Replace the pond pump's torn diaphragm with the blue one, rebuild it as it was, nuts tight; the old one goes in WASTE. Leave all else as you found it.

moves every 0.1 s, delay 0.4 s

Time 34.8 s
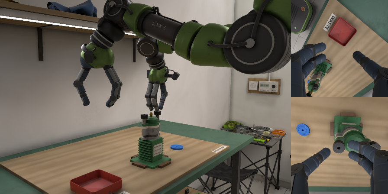C507 R513539487497600497431496428033t500474645i512524646m488524647e583467451 L469525422500600500402500519050t500534646i512467647m488467647e552492367

R504499498500579499500e489469526
R504496499499579499500
R505495498499579499500
R505493498498578500500
R504493497498578500500
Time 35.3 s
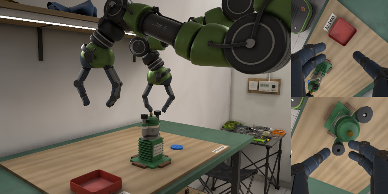C507 R512541486495600501402494521033t500474645i512524646m488524647e573449461 L469525422500600500402500519050t500534646i512467647m488467647e552492367

R503494498497578500500
R502495498496578500500
R502497499496578501500
R502498498496578501500
R502501499497578502500
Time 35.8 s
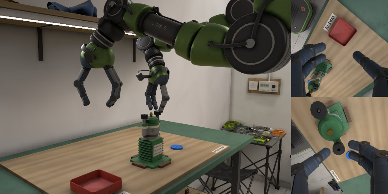C507 R512539487498600505468495595033t500474645i512524646m488524647e585465462 L469524422500600500402500519050t500534646i512467647m488467647e552492367

R502505498498578502500
R501509499498571502500
R500510498499560502500
R500508499500542502500
R500505499500525501500
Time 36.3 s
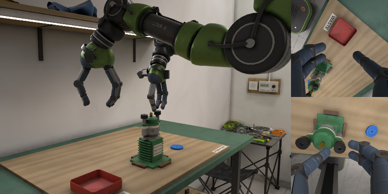C507 R512539487501600502564498577033t500474645i512524646m488524647e601480457 L469525422500600500402500519050t500534646i512467647m488467647e552492367

hold
hold
hold
hold
Rm500499500
